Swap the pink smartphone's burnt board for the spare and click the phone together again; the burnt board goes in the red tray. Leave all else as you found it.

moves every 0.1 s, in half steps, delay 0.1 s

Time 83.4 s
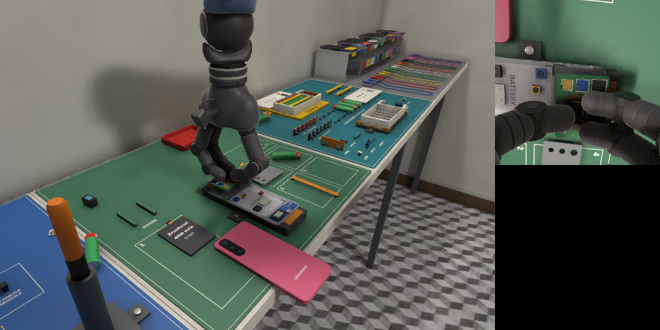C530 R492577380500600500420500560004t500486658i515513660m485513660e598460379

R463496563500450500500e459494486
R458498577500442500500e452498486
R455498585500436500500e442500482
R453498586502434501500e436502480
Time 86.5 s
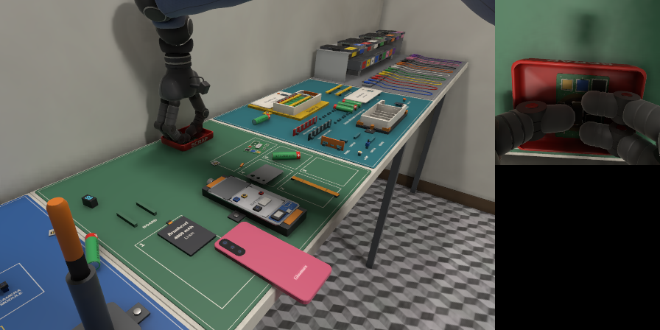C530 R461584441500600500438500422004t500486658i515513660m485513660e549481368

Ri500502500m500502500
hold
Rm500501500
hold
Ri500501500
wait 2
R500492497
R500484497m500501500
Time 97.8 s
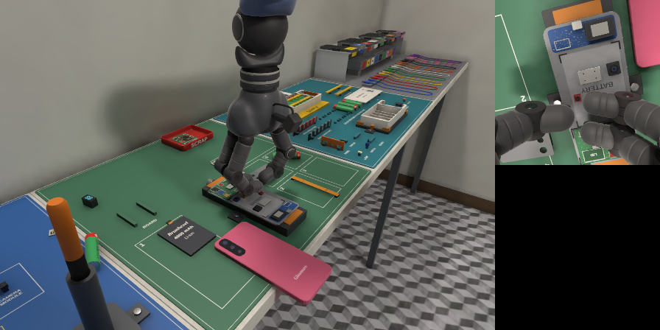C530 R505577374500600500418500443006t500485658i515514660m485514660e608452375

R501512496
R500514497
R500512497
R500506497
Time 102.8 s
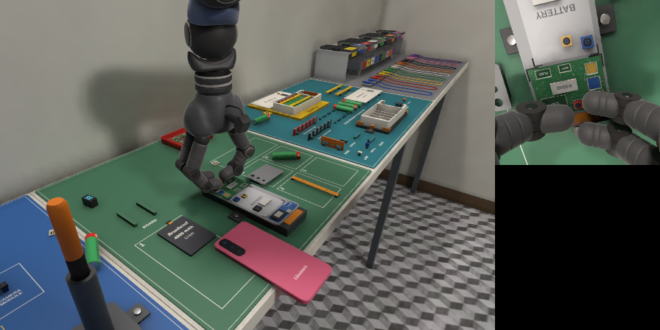C530 R486581382500600500419500441004t500486658i515513660m485511659e590456374

hold
Rm500501501
R500496497
R500490497
R500484497t500496500i500504500m500504500
R503480497500506500500t500495500m500505500
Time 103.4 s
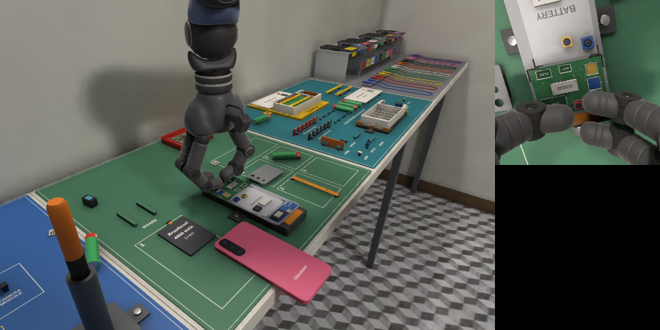C530 R487580381500600500419500441005t500486658i515514660m485513660e590456374

R508482494500514500500i500504500
R516488487500530500500e516500503
R525494482501546498500
R535496477501564498500
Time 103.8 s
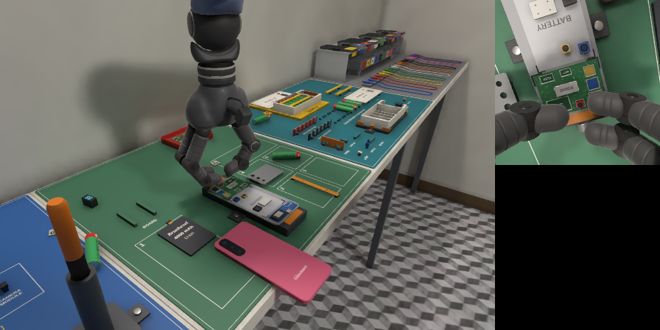C530 R488577380500600500413500451014t500481658i515518660m485518660e593454374

R542498475500576500500e542522525
R546500473500582500500e545522525
R544498472500582500500e544520522
R544496472500582500500e543522521
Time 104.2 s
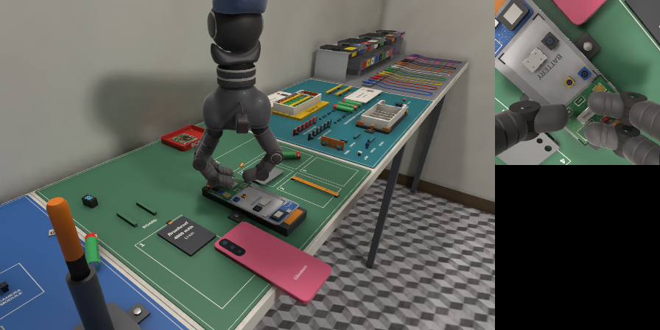C530 R496577376500600500400500494015t500481658i515518660m485518660e602457378

R543498474500580500500e541522519
R539498475500572500500e534520516
R534498479500562500500e528518513
R523500482498544499500e518514510
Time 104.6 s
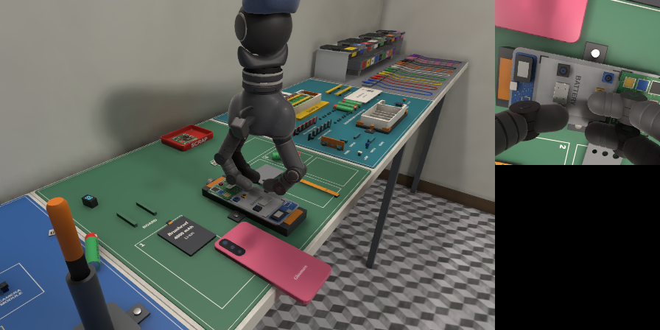C530 R506577371499600500417499556015t500481658i515518660m485518660e611461381

R515504489498528499500
R505502494
R500498497501504498500
hold
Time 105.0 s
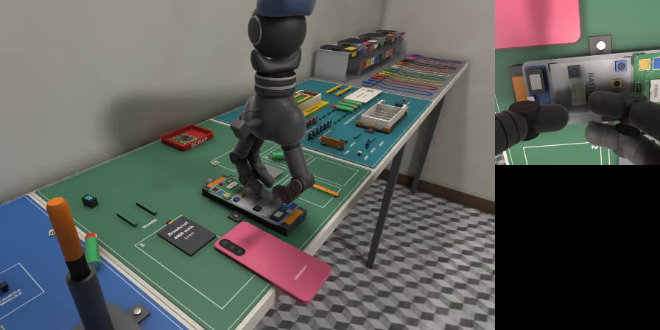C530 R510578368500600500432500573015t500481658i515518660m485518660e614463382

R498498496500500500500
R500500497
R500504497
R498510499
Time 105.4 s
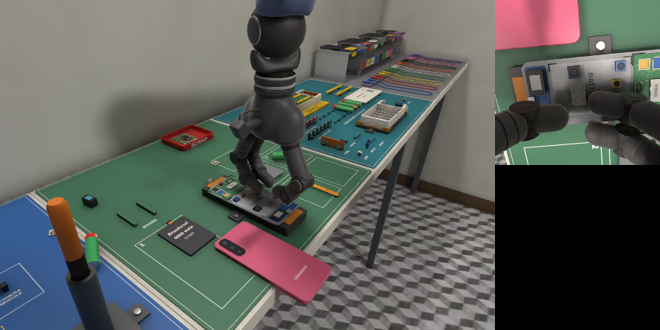C530 R510578368500600500433500574015t500481658i515518660m485518660e614463382

R498514499
R500514497
hold
hold
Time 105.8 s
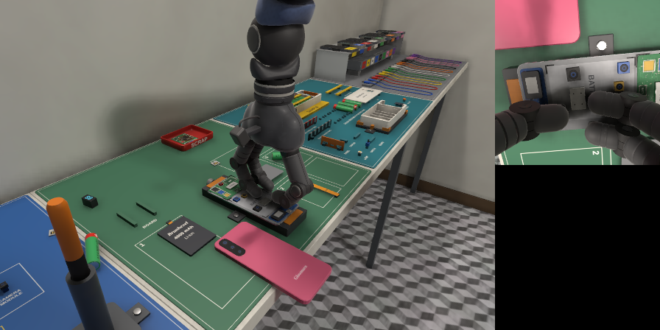C530 R510581368500600500433500574015t500481658i515518660m485518660e613465383

hold
R498498499t500505501i500495500m500495500
hold
Rt500505500i500495500m500495500
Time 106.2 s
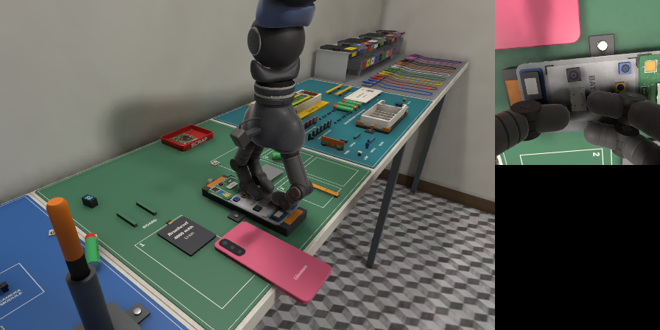C530 R510581368500600500433500574010t500483659i515516660m485516660e613465384

Rt500504500i500495500m500495500
Rt500499500i500499500m500495500
Rt500499499m500495500
Rt500502498i500497498m500500499
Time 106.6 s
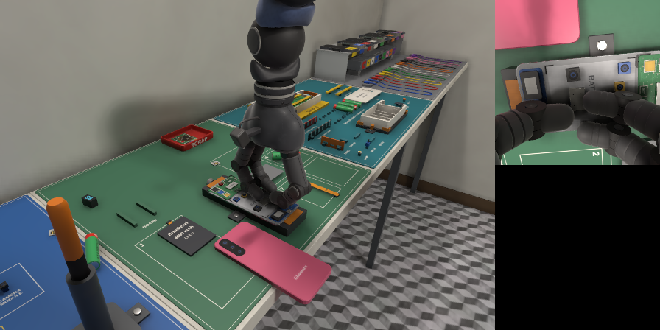C530 R510581368500600500433500574004t500485659i515514661m485510660e613465384

Rt500504498i500496498m500500499
hold
hold
R500494497
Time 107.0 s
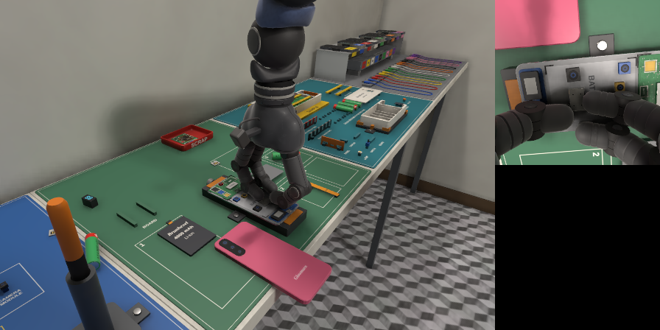C530 R510581368500600500433500574004t500485659i515514661m485509659e613465384

R498490499
R496484502
R489482507
R478488520500498500500
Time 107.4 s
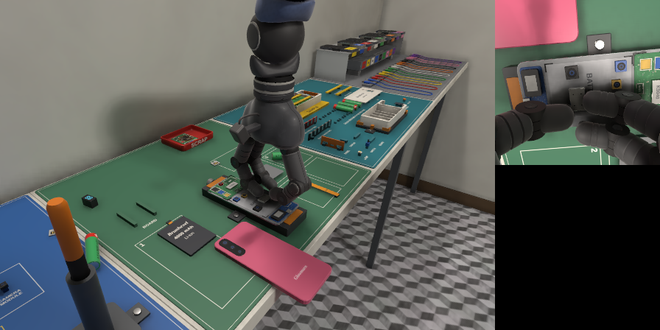C530 R509579369500600500433500574004t500485659i515514661m485509659e613464383

R463494534e471500497
R450498550500498500500e459502496
R444498557500496500500e453506497
R449500551
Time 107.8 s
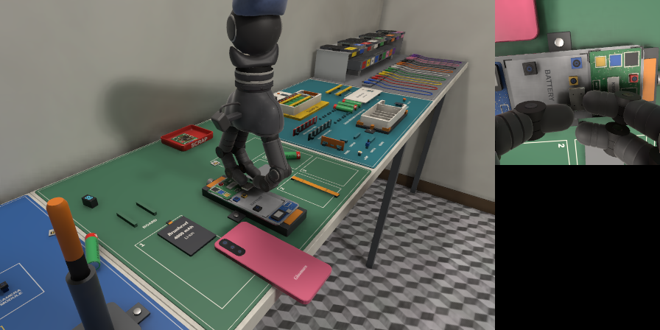C530 R501578378500600499431501573004t500485659i515514661m485509659e608463382

R461500540503498500500
R478502523
R489504509502498501500
R496504502
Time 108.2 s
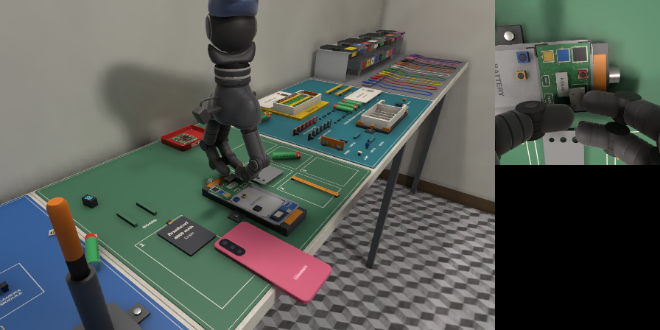C530 R494579386501600500430501572004t500485659i515514661m485509659e600465382

hold
hold
hold
R498500496502502501500
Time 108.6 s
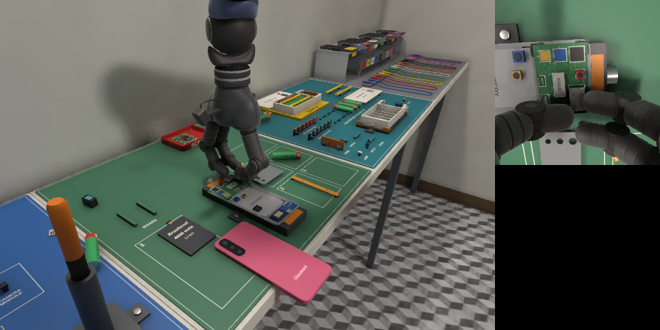C530 R494580386500600500430500571004t500485659i515514661m485509659e599466382

hold
R500502497500502500500
R500502497
R500502497
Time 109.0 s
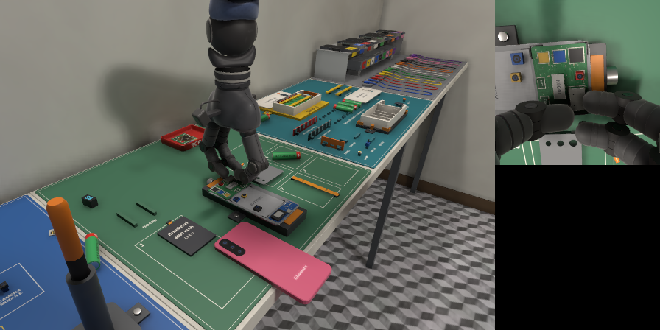C530 R494580386500600500431500572004t500485659i515514661m485509659e600466382

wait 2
Rt500501499i500498499
Rt500499500i500499500
Rt500498500i500502500m500502500
Rt500497500i500503500m500503500
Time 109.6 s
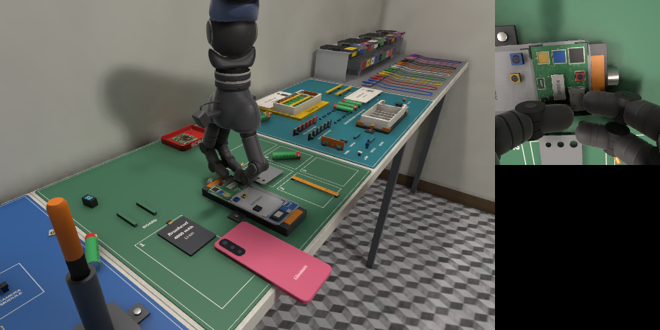C530 R494581386500600500431500572004t500485659i515514661m485509659e600466383

Rt500496500i500505500m500505500
Ri500505500m500507500
Ri500502500
hold
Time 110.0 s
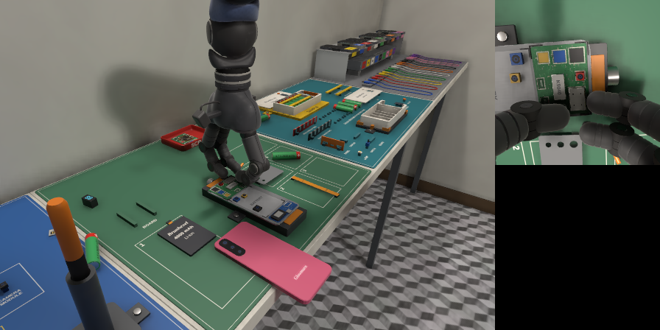C530 R494581386500600500431500572012t500481659i515518661m485514659e600467383

Rm500502501
Ri500499500
Ri500499499
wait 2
R500492497
R500486497
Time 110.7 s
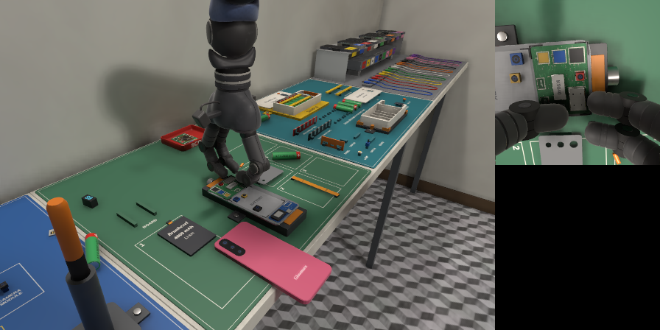C530 R494581386500600500431500572015t500480659i515518660m485518660e600466383

R500482494500498500500
R499482489500496500500t500504500i500497500m500497500
R499486473501488498500t500502498i500499499m500498499e496486492
R499492457501480498500t500503500i500497500m500497500e495486490
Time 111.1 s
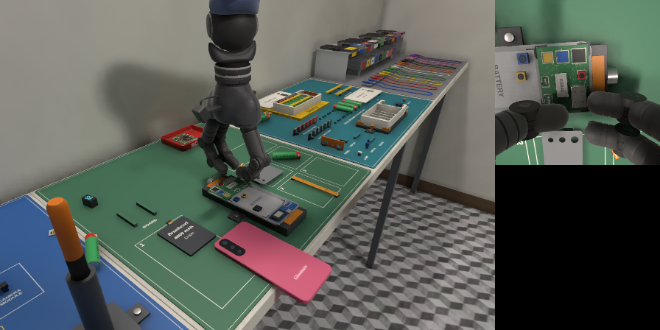C530 R494578385500600500430500571014t500481659i515517660m485517660e600465382

R501496440500472500500t500501499i500499499m500499499e495490493
R503496432498468499500t500501500i500499500m500499500e495490493
R503498434498470499500i500499500m500499500e494488492
R500498445500474500500t500499501i500501501m500500501e494494495
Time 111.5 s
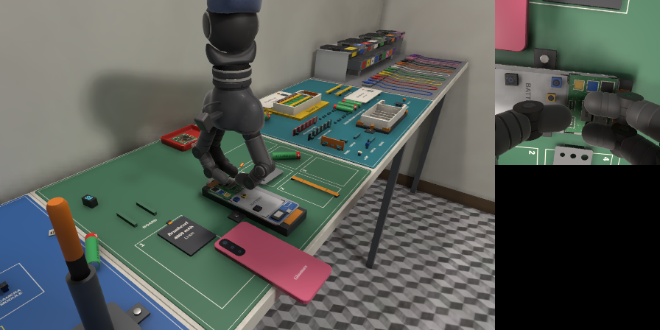C530 R494577374500600500418500557009t500484658i515515659m485515660e599461380

R500500463500482500500t500501500i500499500m500499500e497500500
R500500482
R501502493498498499500
hold
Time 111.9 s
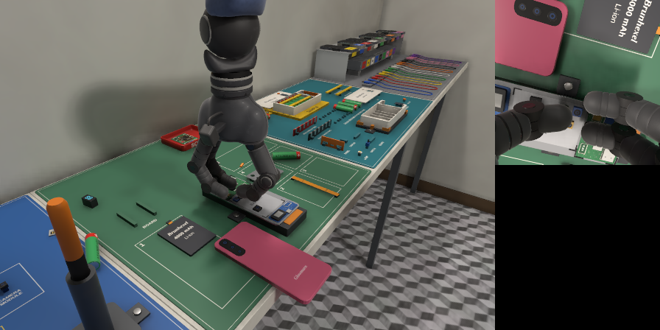C530 R494577366500600501411500545008t500484658i515515660m485514660e598460378

hold
hold
R498504499
R498510499
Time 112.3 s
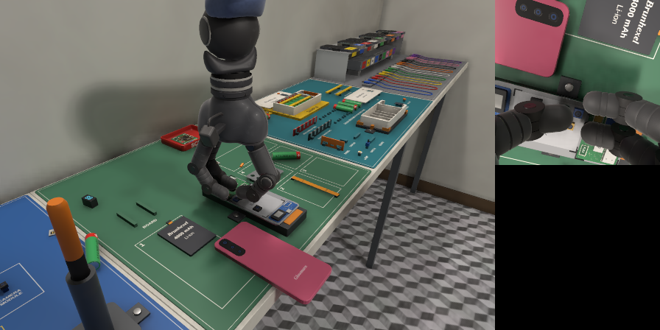C530 R494578366500600500411500545007t500484658i515514660m485514660e598460379

R498514499t500499500
R500512497
R500506497
hold
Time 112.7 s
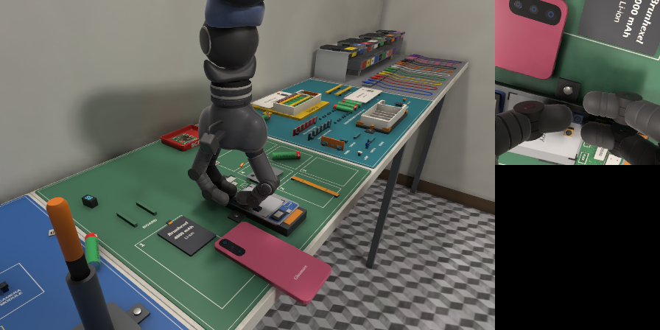C530 R494581366501600500411501545008t500484658i515514660m485514660e597462380

hold
Rt500504500i500497500m500496500
Rt500505500i500496500m500495500
Ri500496500m500495500
Rt500499500i500496500m500499500
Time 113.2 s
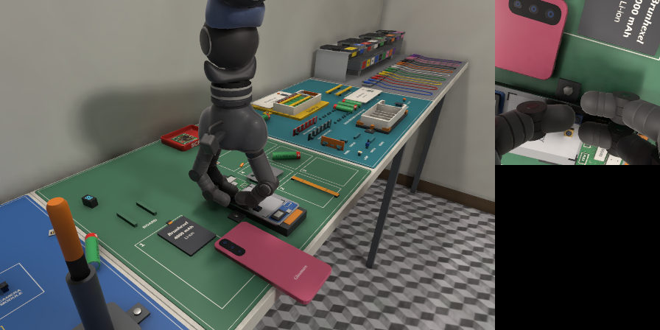C530 R494581366500600500411500545002t500487659i515511660m485512661e597462380

Rt500500499i500499501
Rt500502499i500500499m500498499
Rt500503499m500497499
Ri500500499m500497498
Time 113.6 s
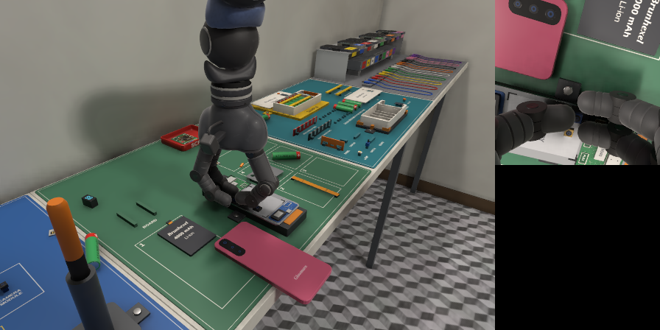C530 R494581366500600500411500545001t500486658i515509659m485512661e597462380

hold
hold
R500496497
R498492496
